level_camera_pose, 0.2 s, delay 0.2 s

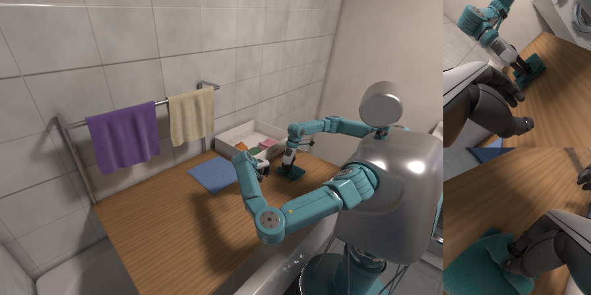R 355 722 961, 19 96 21, -66 28 -69, 1, tips 15 34 126, 21 50 125, 4 50 126. L 189 660 821, 16 97 18, -67 24 -71, 28, tips 15 -25 124, 21 -68 125, 4 -69 125. Base. Camera 762, -1 51 86, 100 1 0
R589681490519596521434528431001t500500500i500500500m500500500 L547665455516597518433524429028t500500500i500500500m500500500 B500500500

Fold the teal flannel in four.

R589681490519596520434527430000t501515495i499491497m501495497 Li499499499
